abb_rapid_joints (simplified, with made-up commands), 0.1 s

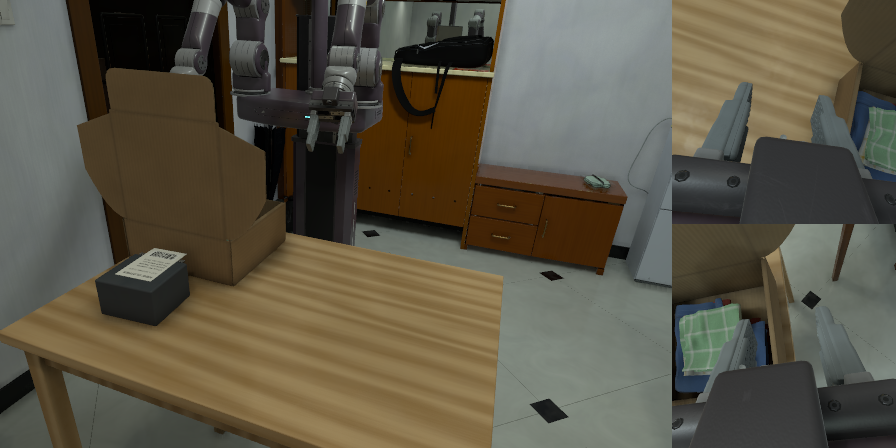R joints -3 -9 67 88 1 -12 1, 528 -168 251, 72 3 -69, 1 -100 -3, 54. L joints 10 -3 50 100 -1 -14 -2, 523 268 281, 72 12 -68, 14 -99 -3, 54. Torso joints 757. Base. Camera 1381 616 510, -86 -32 -41, -36 93 4
T_ROB_R: MoveAbsJ [-2.6,-9.1,66.8,88.4,1.3,-12.3,1.2], v10, fine, tool0;
T_ROB_R: g_MoveTo 53.8;
T_ROB_L: MoveAbsJ [9.8,-3.4,50.1,100.4,-1.0,-14.3,-1.5], v10, fine, tool0;
T_ROB_L: g_MoveTo 54.0;
Set_torso [756.7];
Set_base [0.0,0.0,0.0];

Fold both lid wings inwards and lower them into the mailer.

T_ROB_R: MoveAbsJ [1.0,-4.9,64.8,89.3,-6.6,-24.3,4.9], v200, fine, tool0;
T_ROB_R: g_MoveTo 56.8;
T_ROB_L: MoveAbsJ [10.1,-1.6,52.5,97.8,-7.6,-23.7,5.7], v200, fine, tool0;
T_ROB_L: g_MoveTo 57.0;
Set_torso [752.8];
Set_base [0.1,0.0,0.0];
